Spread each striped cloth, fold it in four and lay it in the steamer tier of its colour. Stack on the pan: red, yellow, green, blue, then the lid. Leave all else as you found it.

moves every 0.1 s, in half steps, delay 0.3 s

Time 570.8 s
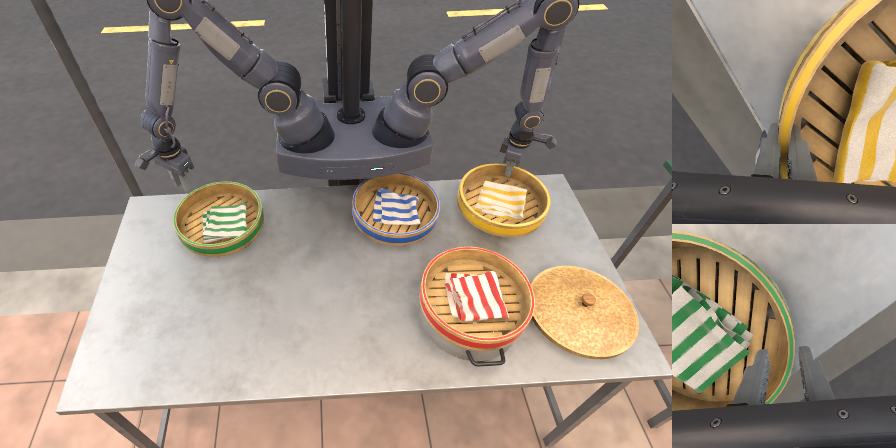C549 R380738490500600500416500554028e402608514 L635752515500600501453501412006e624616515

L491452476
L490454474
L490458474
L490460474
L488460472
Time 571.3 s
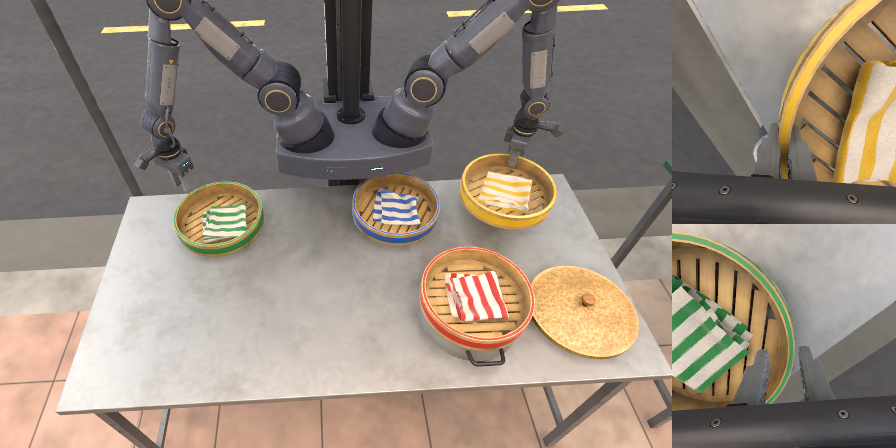C549 R380738490500600500416500554028e402608514 L633738509500600501454501411006e611604512

L485460471
L483462470
L482466468
L484470465
L484474465
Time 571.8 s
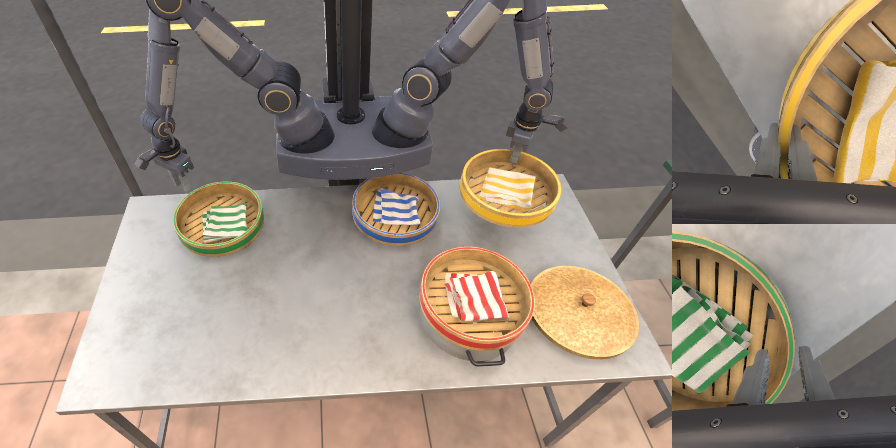C549 R380738490500600500416500554028e402608514 L630728502500600501454501411006e601597513

L482480466
L481486464
L482492459
L482498459
L481500456
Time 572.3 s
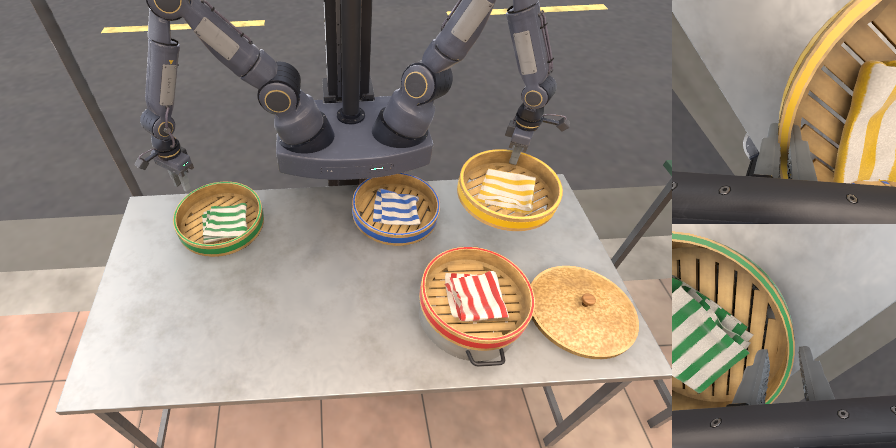C549 R380738490500600500416500554028e402608514 L625722492500600501454501411006e596594515

L481498456
L478498454
L480498452
L479498450496500501500
L479498450
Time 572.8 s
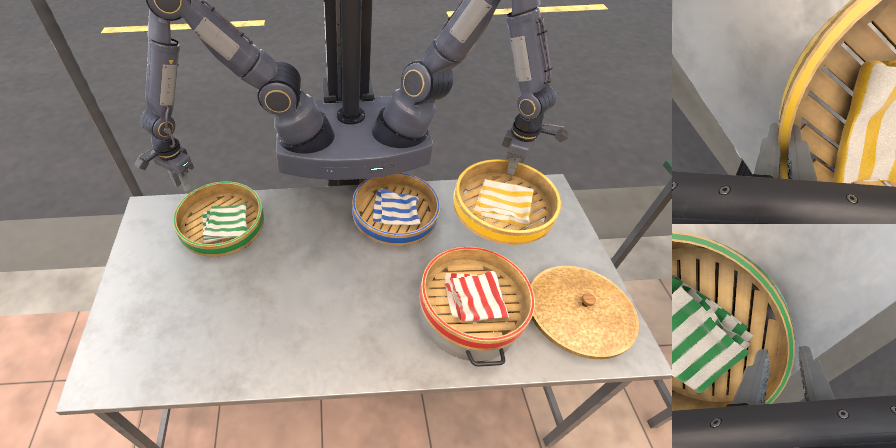C549 R380738490500600500416500554028e402608514 L620722480500600501454501411006e596595511

L478498446
L478498446
L478498446496502501500
L478498446
L478498446
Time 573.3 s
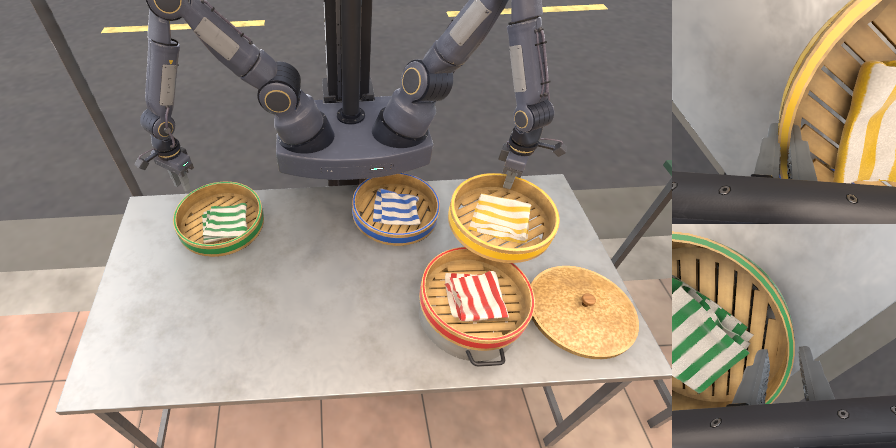C549 R380738490500600500416500554028e402608514 L614722466501600501454501411006e597597504

L478498446
L479498448
L479498448
L479496448
L479496448
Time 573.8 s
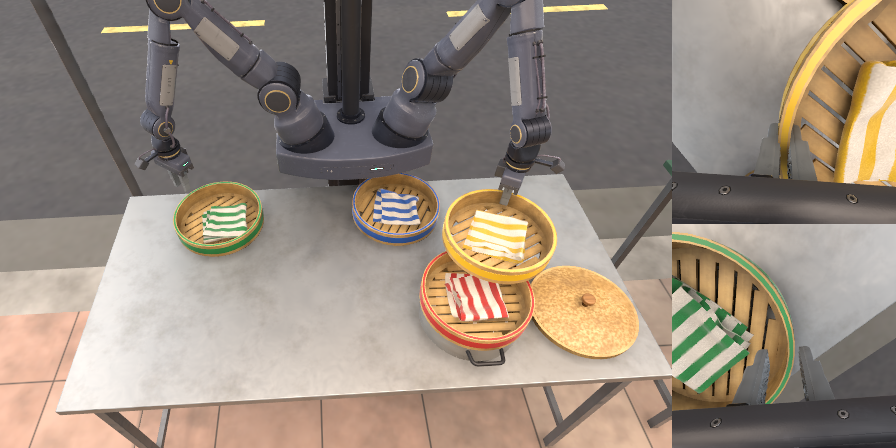C549 R380738489500600500416500554028e402608514 L608722451501600500453501412006e597599495

L479498450
L480498452
L480498452
L480498454
L483504457
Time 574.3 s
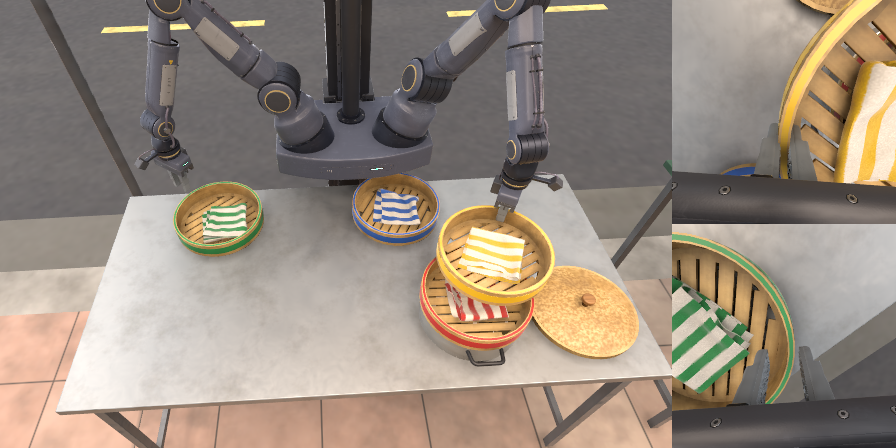C549 R380738489500600500416500554028e402608514 L602722436501600500453501412006e595603485

L484510459
L483516461
L483520463e501526466
L491512478
hold
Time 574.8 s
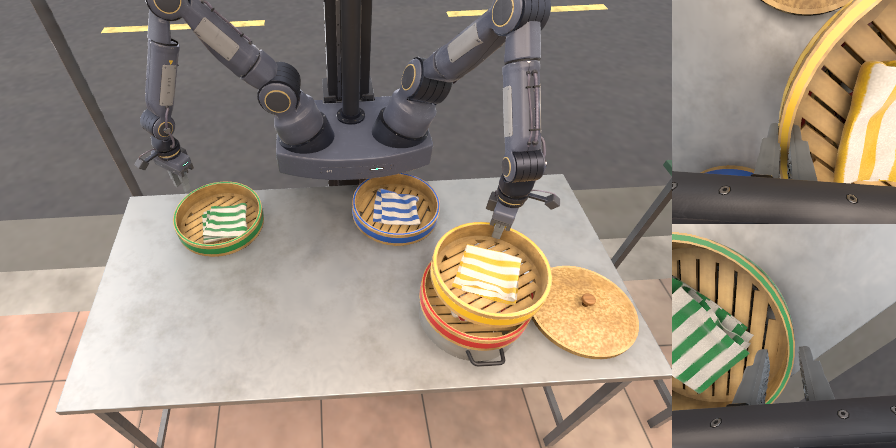C549 R380738489500600500416500554028e402608514 L597725424501600500453501412006e593607476

hold
hold
hold
hold
hold
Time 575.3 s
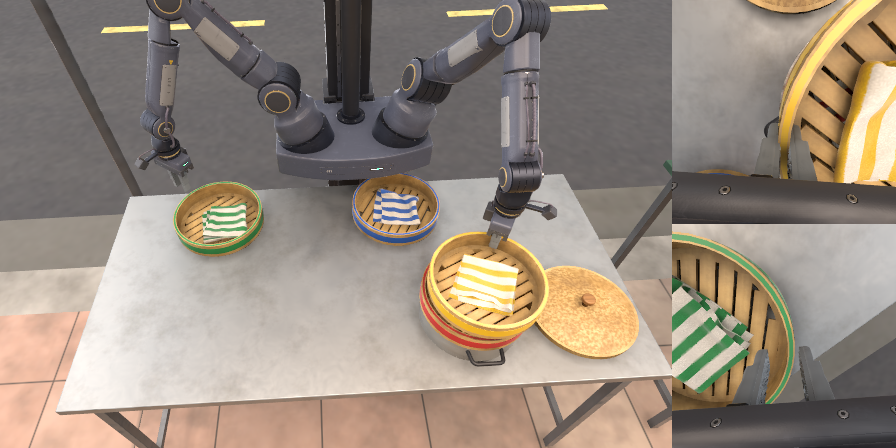C549 R380738489500600500416500554028e403608514 L596726421500600500453500412006e593609473

hold
hold
hold
hold
L494498502499498502500
L490500503
L488500503
L489500505
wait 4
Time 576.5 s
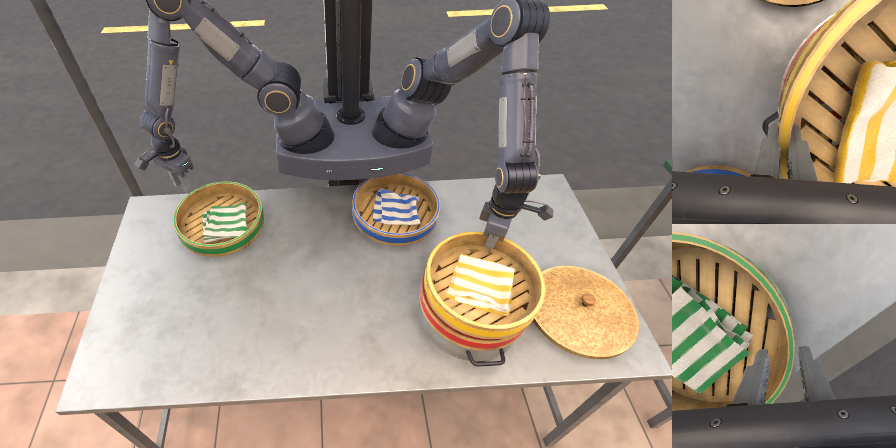C549 R380738489500600500416500554028e403608514 L593727422500600501454500411006e592609473

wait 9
L499498502
L497500503496500501500
hold
L499500502
L499502502
hold
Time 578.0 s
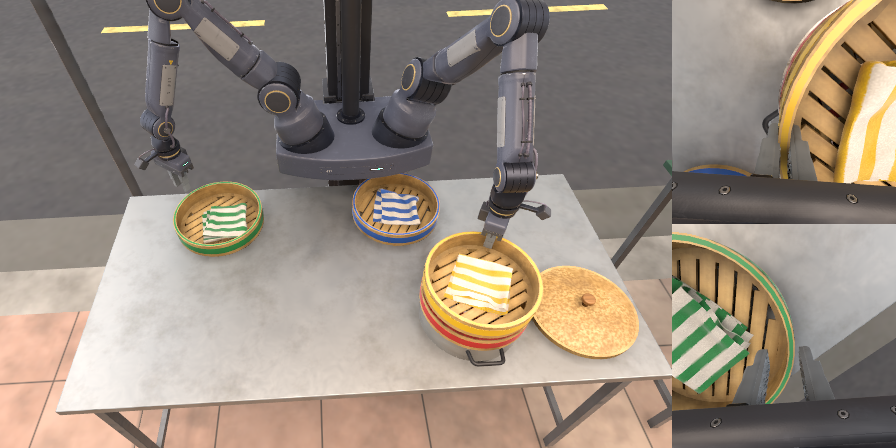C549 R380738489500600500416500554028e403608514 L593727422500600500454500411006e592609473

L501502502
L501502502
L501502502
L501502502
L501504502
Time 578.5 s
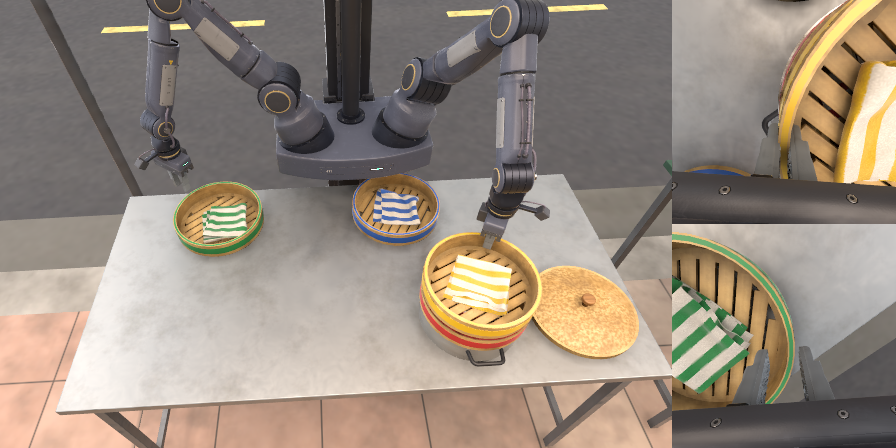C549 R380738489500600500416500554028e403608514 L593728422500600500454500411006e592609472

L500504500
L500502500
L500502500
L501504502
L502504501
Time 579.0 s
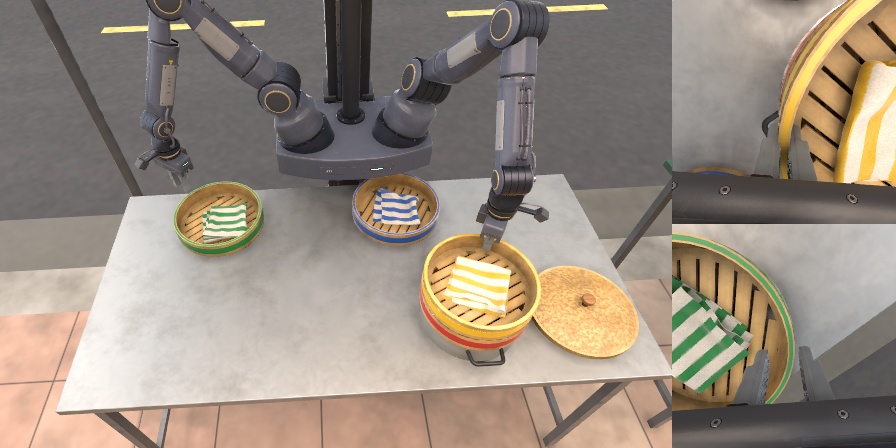C549 R380738489500600500416500554028e403608514 L593730422500600500454500411006e592610472

L502502501
L501504502
L501506502
L501498502
hold
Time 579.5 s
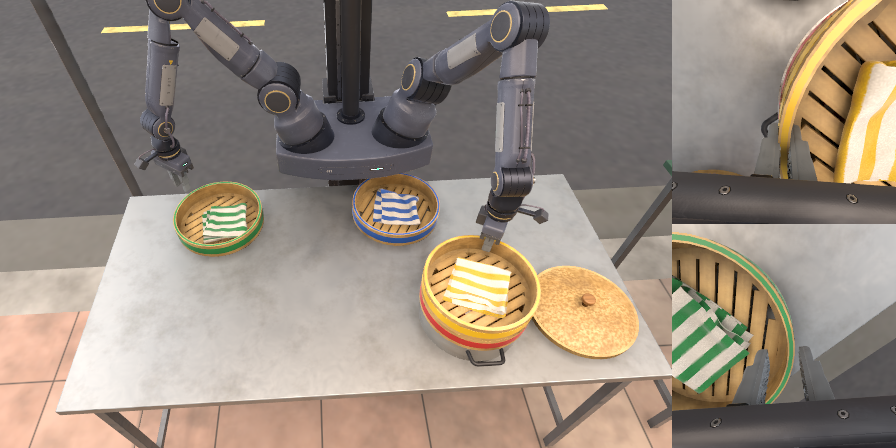C549 R380738490500600500416500554028e403608514 L593731422500600500454500411006e592611471

hold
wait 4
L500500500500500500510
L500500500500500500504
L501500502500500500513
hold
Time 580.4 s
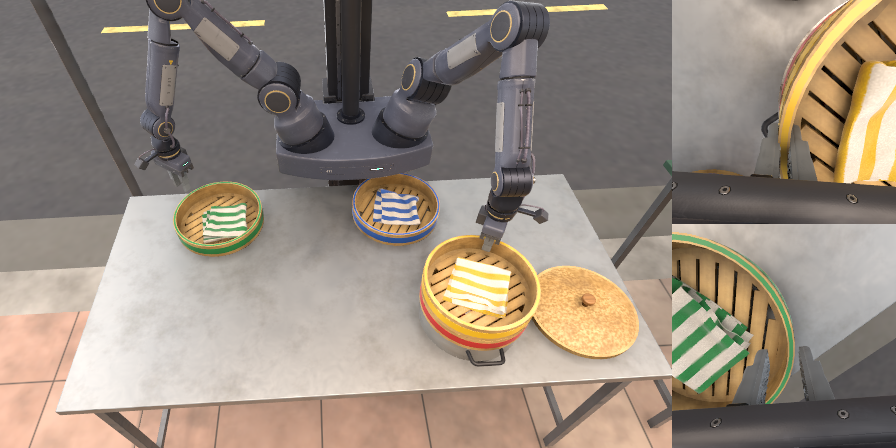C549 R380738489500600500416500554028e403608514 L593731422500600500454500411006e592611471

hold
hold
hold
hold
L501498502500500500509
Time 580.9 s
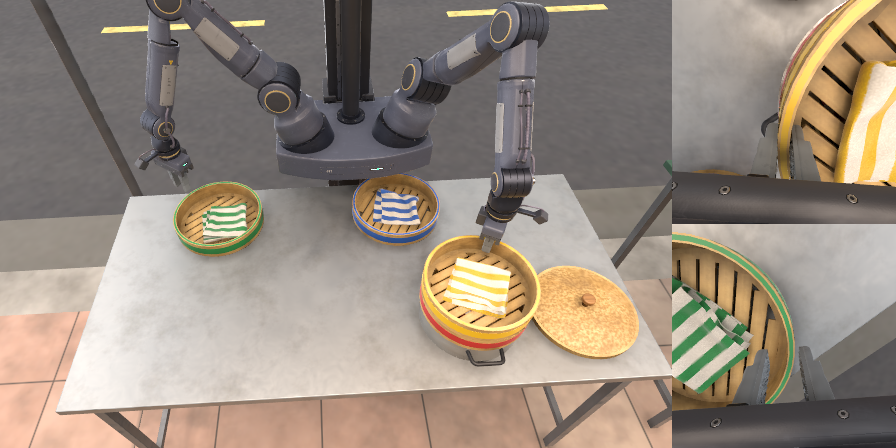C549 R380738489500600500416500554028e403608514 L593731422500600500454500411010e592611471

hold
hold
L501500502
hold
hold
hold
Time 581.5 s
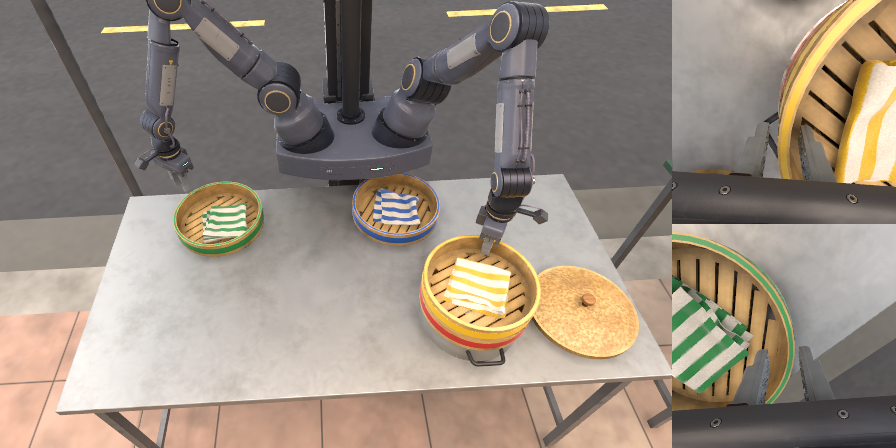C549 R380738489500600500416500554028e403608514 L593731422500600500454500411028e592611471

hold
R501508504 L501480502
R500516506 L501462502
R500520508 L501456502
R500520508 L502456501
R500520506 L502456501
R500518506 L501460502
L501474502
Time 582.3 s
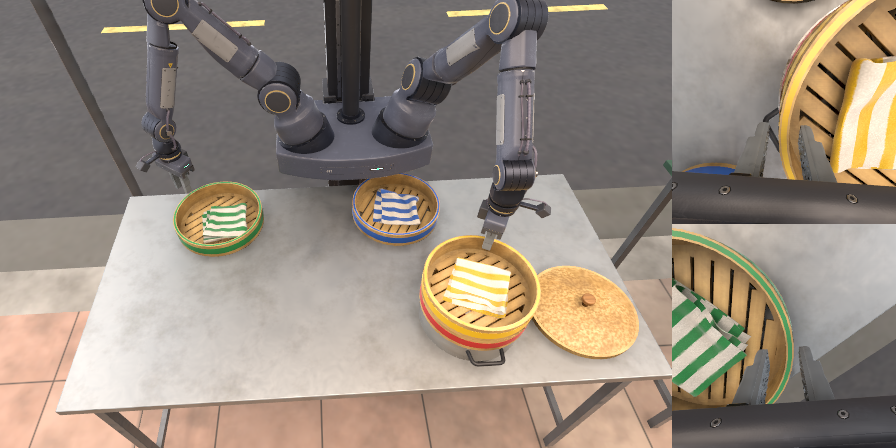C549 R380742491500600500416500554028e399611514 L593724422500600500454500411028e591607476

hold
R502498501
hold
hold
hold
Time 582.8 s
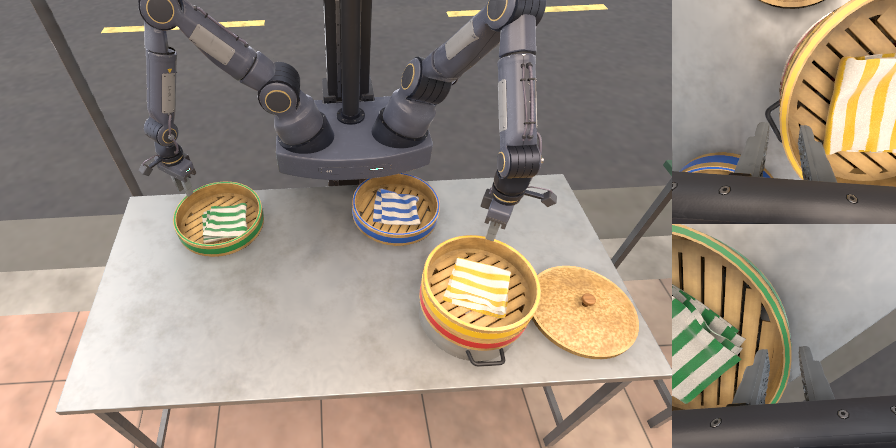C549 R379745491500600500416500554028e398613513 L593717422500600500454500411028e591604479

hold
R501498504 L503498503
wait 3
R501506502 L529508492498508499504
R501512502 L558516483494516495508
R501514502 L567518481494518493500
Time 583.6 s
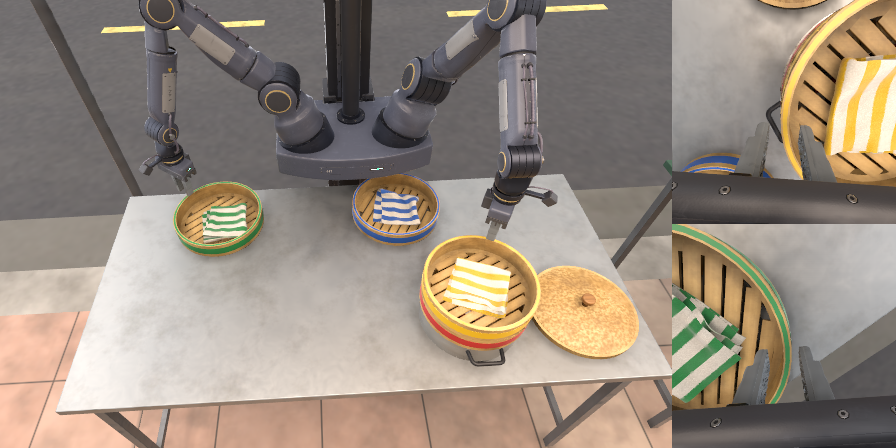C549 R380745492500600500416500554028e398613513 L593717422500600500454500411028e591604479

R501516502 L567518479494518493512
R501516502 L565516479496516493500
R501514502 L565516479496516493504
R499514504 L566518477494518493500
R499516502 L567522481494518493504
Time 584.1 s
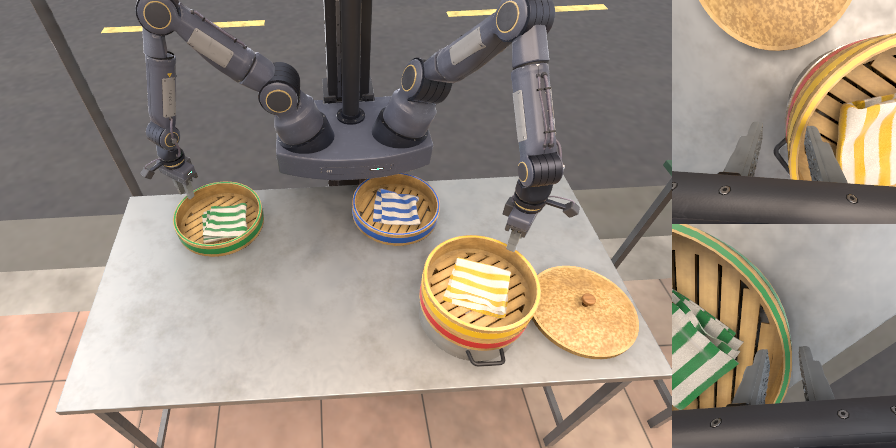C549 R379749491500600500416500554028e395616512 L610722416505600496441499420040e597610476

R502514499 L572530481496516493500
R504514501 L574538483497514490503
R504512501 L575544480499514490500
R501512498 L569546474499514490505
R501514498 L564542471497516490500
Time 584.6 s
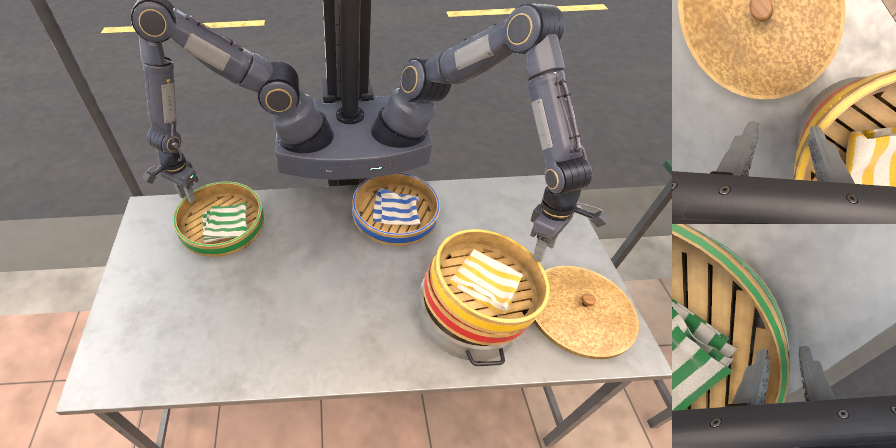C549 R379754492500600500416500554028e392620510 L627723410508599487428497431051e604616475

R500516500 L559536473497516490505
R501514502 L562526476495516491500
R501514502 L561520480495514491500
L536508489496508493500
R499502502
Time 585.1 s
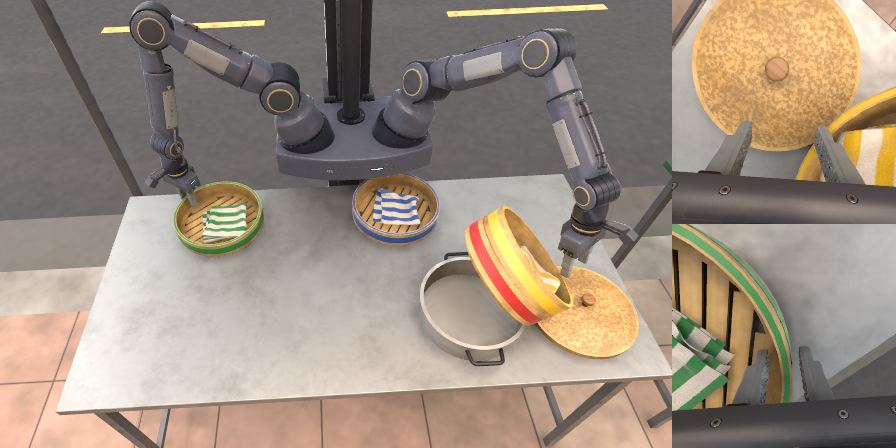C549 R379758492500600500416500554028e390623508 L646732403512598483417500444060e613628471

L501496502
L501498502500500500500
hold
hold
hold
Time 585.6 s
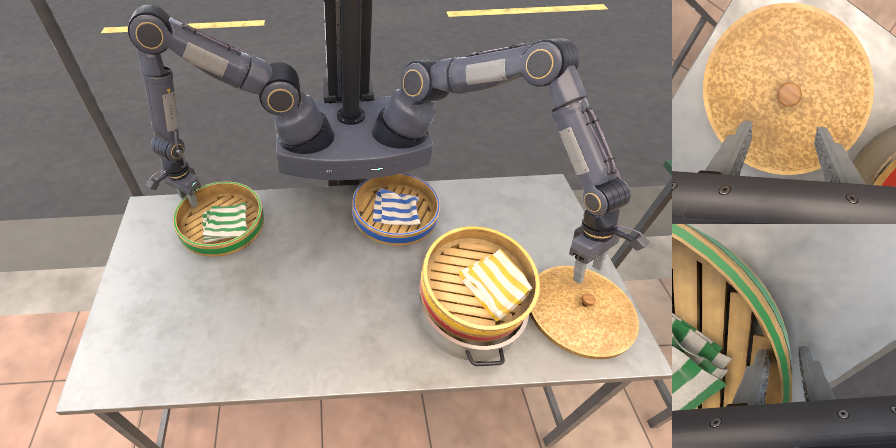C549 R379759492500600500416500554028e389624507 L650733402514597481415502447060e614630470

hold
L498498501
hold
hold
hold
R501498502500500500472
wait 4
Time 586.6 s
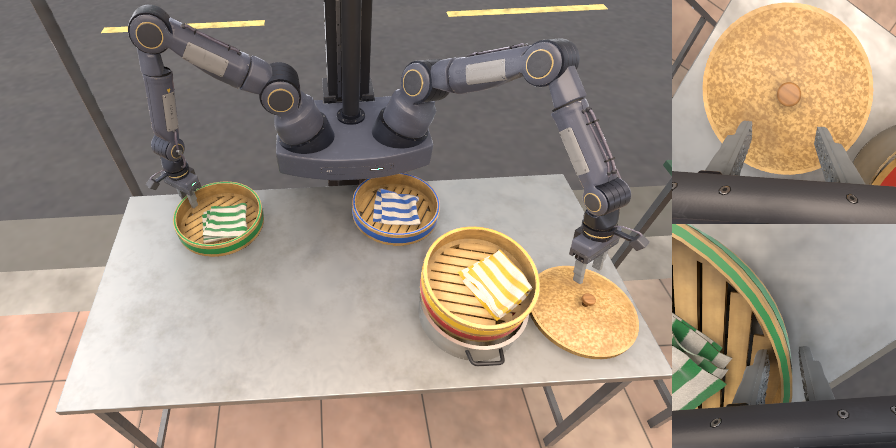C549 R379759492500600500416500554028e389624507 L650733402514597481415502447060e614630470

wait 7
R501500502500500500522
hold
hold
hold
hold
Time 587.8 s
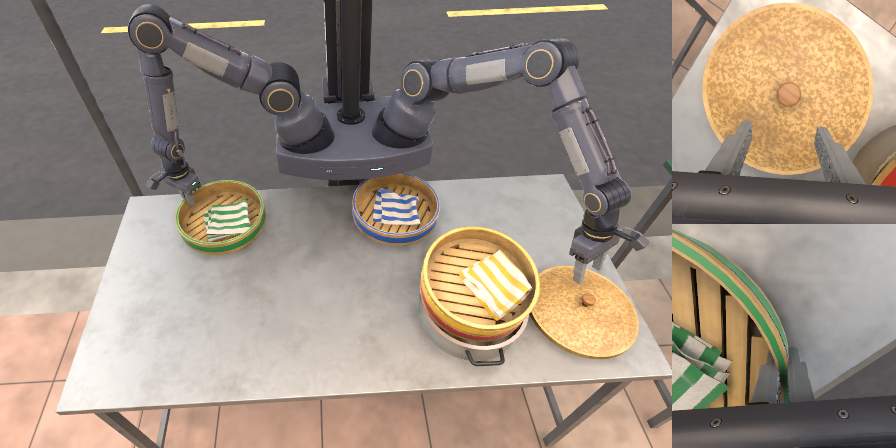C549 R379759492500600500416500554006e389624507 L650733402514597481415502447060e614630470

hold
hold
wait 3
R498474501 L497470511501494502495
R498448501 L493440521502488501490
R501440504 L493430527502486501500e487454527
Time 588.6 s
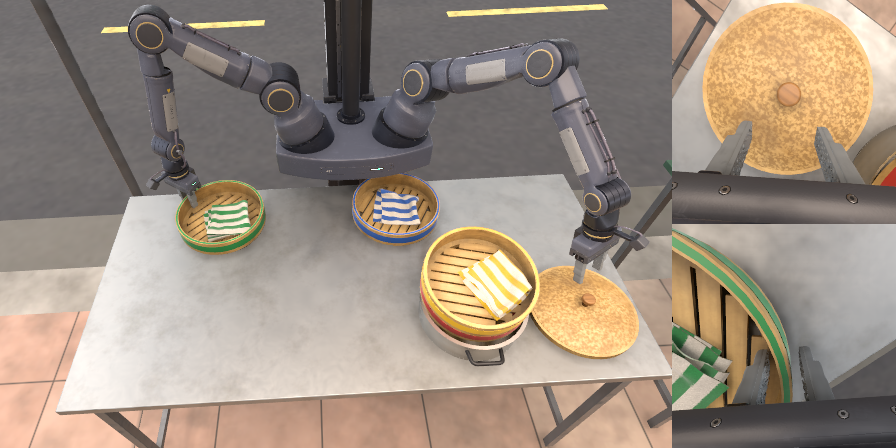C549 R379759492500600500416500554028e389624507 L650733402514597481415502447060e614630470

R503446503 L491436526503488503485e487460529
R501450502 L488442524503488503500e484464523
R501456502 L486450523504486501491e483468520
R501462502 L486458523504486501500e484472517
R502470499 L484468523503488503500
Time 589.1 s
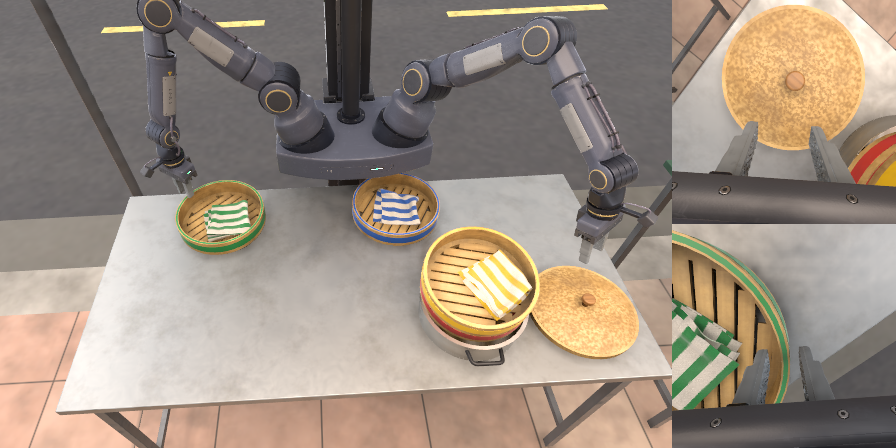C549 R379745492500600500416500554028e398613514 L648717408514598484422501437045e610619477

R505478496 L481478522503488503500
R510482493 L478484523502490501500
R521484488 L473488522502490501500
R530484481 L467488522502490501496
R538486472 L462488521502490501500
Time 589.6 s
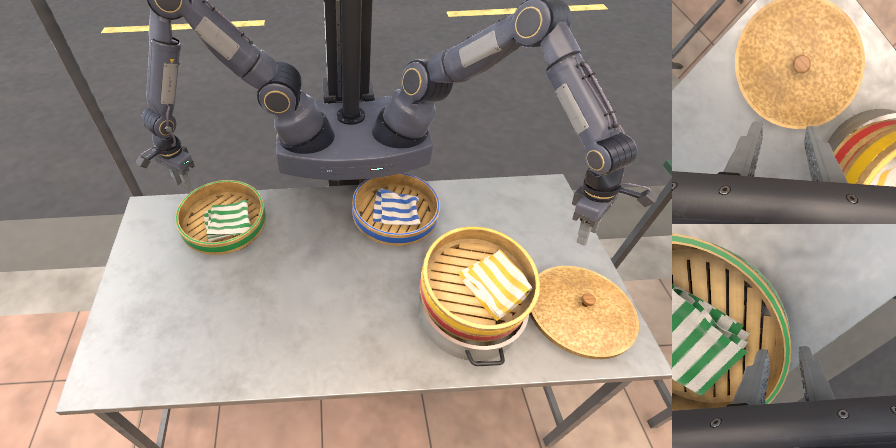C549 R381737491500600500416500554028e403608515 L643709413515598489430503429040e606612482

R546486466 L459488522502490501495
R553488462 L454490522502490501500
R559488460 L452492520502490501500
R563490459 L449492519501490502500
R568490455 L447492519501490502497
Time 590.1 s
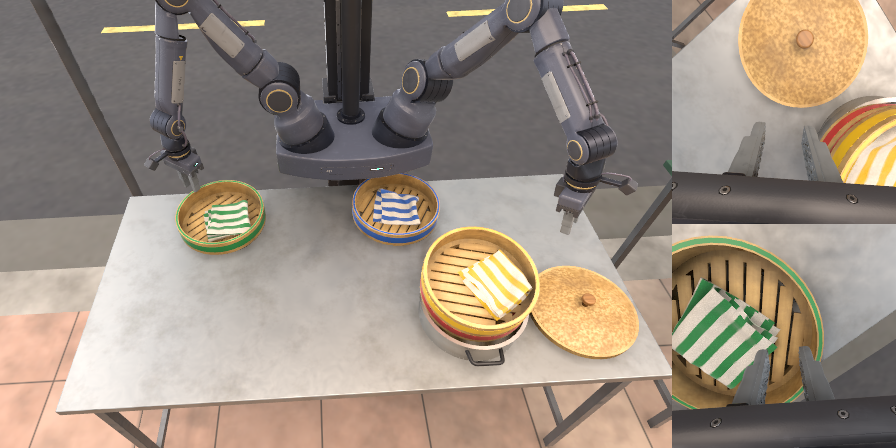C549 R392733482500600500416500554028e409604511 L632706419514599493437503422035e601606485

R568492455 L451492516502492501500
R570492453 L451494516503492503500
R570494455 L454496513503490503500
R567496460 L455496511502490501500
R566496460498500501500 L457496508502490501500
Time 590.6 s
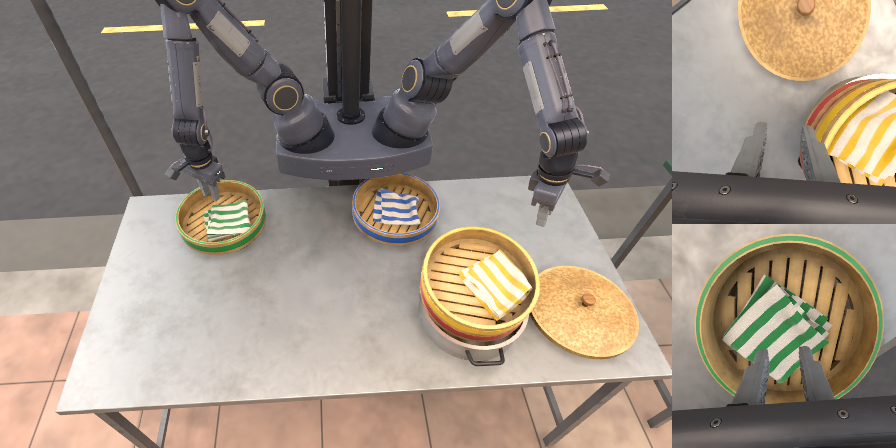C549 R410731469500600500416500554028e413602503 L618704423513599496444504417032e596601489

R560496464 L462498507502490501497
R561496468 L464498506503488503500
R559496468 L466498504503486503500
R560498470 L468500503502486501500
R558498471 L470500505502486501500
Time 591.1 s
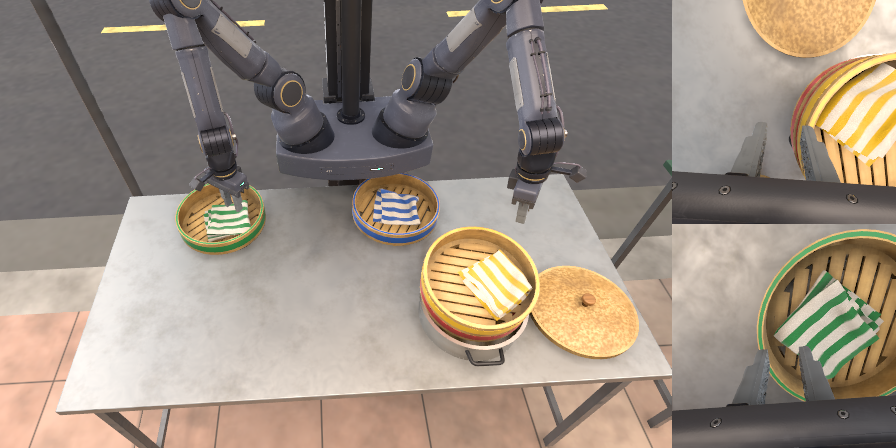C549 R428730459499600500416499554028e414603494 L607704425512599499453505412029e592600489

R559498473 L472500504503486503500
R561496472 L470500505503486503500
R559496473 L471500502503486503500
R561498472 L470500503505484503500
R561498474 L471500502504486501500
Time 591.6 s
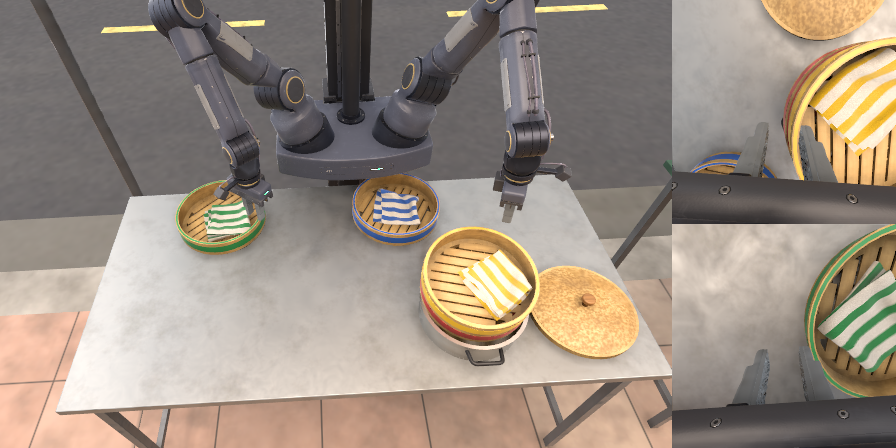C549 R444729450499600500416499554028e417605483 L598704426510599504466507406029e590599487

R561498474 L474500503502486501500
R562498476 L474502503503486503500
R564498475 L474502503503486503500
R564498475 L475502501502484501500
R562498478 L475502501502484501500
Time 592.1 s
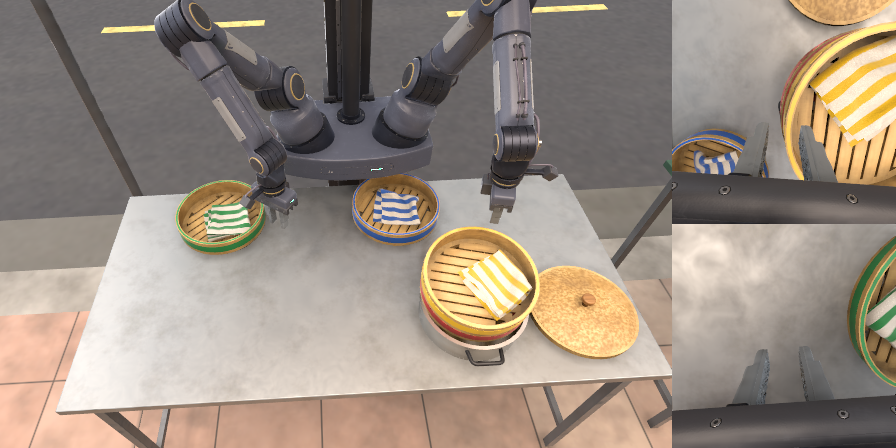C549 R461729442499600500416499554028e422609471 L590704426507599509479510403029e587600484

R564498477 L475504501503486503500
R564498477 L478504502503486503500
R565498479 L480506502503486503500
R559498481 L482506501502488501500
R536500489 L488502501502492501500
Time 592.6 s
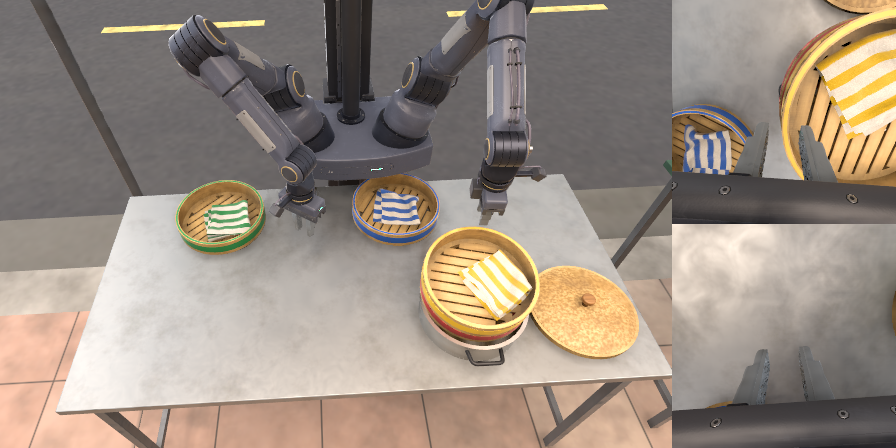C549 R479729435499600500416499554028e432613460 L584706426503599512493513401029e585600482

R512500499
hold
hold
hold
hold
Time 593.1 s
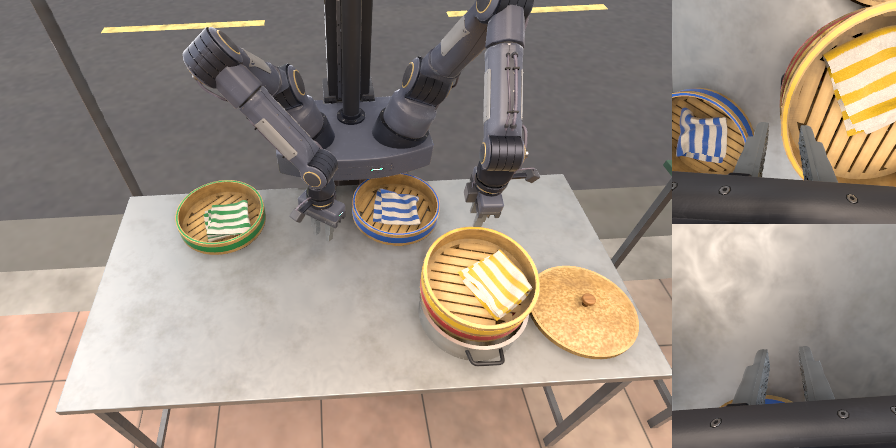C549 R488729433499600500416500554028e437615456 L581706426501599514499514401029e584601480

R498498501
hold
R498500501
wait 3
L499512502
L499524504498500499500
L500528506
L500528506
